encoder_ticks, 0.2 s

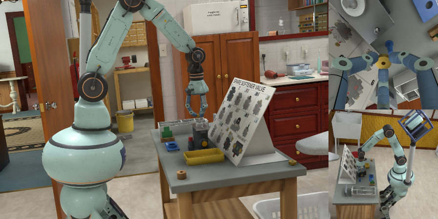R joints -5 17 116 0 39 -107, 413 38 132, 0 1 -100, -36 93 1, 20, tips 0 -17 147, 16 10 146, -16 10 146. Torso joints 278. Base. Camera 99 -1384 449, 11 97 -19, 99 -13 -9
1995,2242,3371,2050,2490,835,20,0,-17,147,16,10,146,-16,10,146,278,0,0,2048

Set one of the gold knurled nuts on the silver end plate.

2039,2213,3395,2053,2500,715,5,0,-8,142,5,2,141,-6,3,141,278,0,0,2048
